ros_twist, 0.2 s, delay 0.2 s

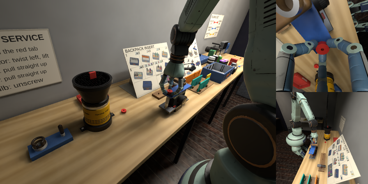R 305 -208 958, 0 0 -100, -49 87 0, 21, tips 0 -18 146, 18 9 145, -15 10 145. Base. Camera 35 284 1278, 59 -60 -53, -68 -73 7

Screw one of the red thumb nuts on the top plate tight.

twist: {linear: {x: 0.000, y: 0.001, z: 0.000}, angular: {x: 0.02, y: 0.00, z: -2.08}}
gripper: {position: 0.006}
thumb: {thumb_x: 0.000, thumb_y: 0.000, thumb_z: 0.000}
index: {index_x: -0.001, index_y: 0.006, index_z: 0.000}
middle: {middle_x: 0.000, middle_y: 0.000, middle_z: 0.000}
cmd_vel: {linear: {x: 0.000, y: 0.000}, angular: {z: 0.00}}
